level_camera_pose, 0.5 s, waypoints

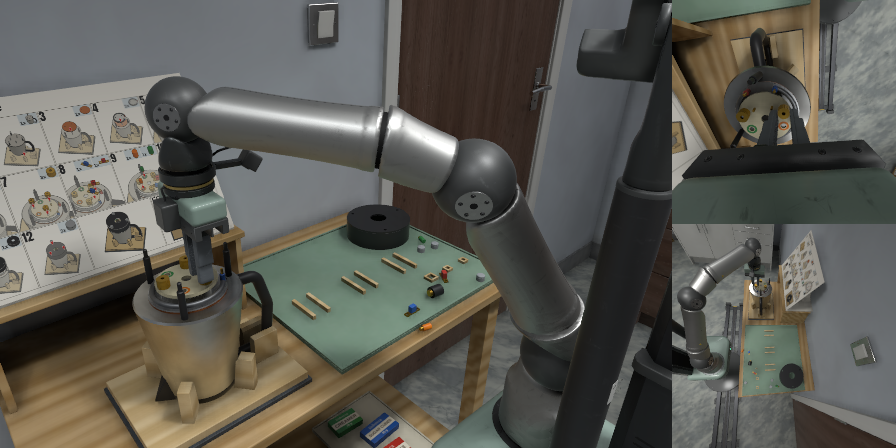R -189 381 617, 0 100 0, 62 0 -79, 17. Base. Camera 620, 0 45 89, 100 0 0
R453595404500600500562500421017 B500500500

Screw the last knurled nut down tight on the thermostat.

R453596405499600500517500402000
